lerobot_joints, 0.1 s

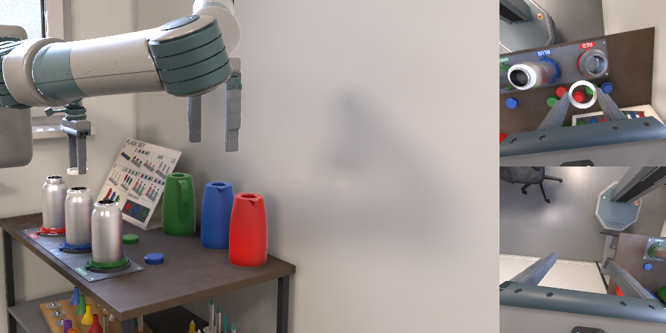R joints 108 76 -85 132 -72 104 -122, 397 -389 446, 0 0 -100, 0 100 0, 128. L joints 100 85 -115 113 84 -75 30, 446 538 226, 1 0 -100, -3 100 0, 65. Torso joints 819. Base. Camera -243 -1421 626, 57 80 -19, 82 -58 2
{"right_j1.pos": 107.5, "right_j2.pos": 76.3, "right_j3.pos": -84.8, "right_j4.pos": 132.0, "right_j5.pos": -71.8, "right_j6.pos": 103.7, "right_j7.pos": -122.0, "right_grip.pos": 100, "left_j1.pos": 100.0, "left_j2.pos": 85.0, "left_j3.pos": -115.1, "left_j4.pos": 112.9, "left_j5.pos": 84.5, "left_j6.pos": -75.2, "left_j7.pos": 30.4, "left_grip.pos": 51, "t1.pos": 818.6, "forward.pos": 0.0, "left.pos": 0.0, "turn_left.pos": 0.0}

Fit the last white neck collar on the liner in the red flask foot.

{"right_j1.pos": 107.8, "right_j2.pos": 76.1, "right_j3.pos": -84.6, "right_j4.pos": 131.8, "right_j5.pos": -71.5, "right_j6.pos": 103.9, "right_j7.pos": -122.0, "right_grip.pos": 100, "left_j1.pos": 102.2, "left_j2.pos": 93.2, "left_j3.pos": -112.9, "left_j4.pos": 116.1, "left_j5.pos": 84.5, "left_j6.pos": -80.7, "left_j7.pos": 25.5, "left_grip.pos": 43, "t1.pos": 816.1, "forward.pos": 0.0, "left.pos": -0.1, "turn_left.pos": 0.0}
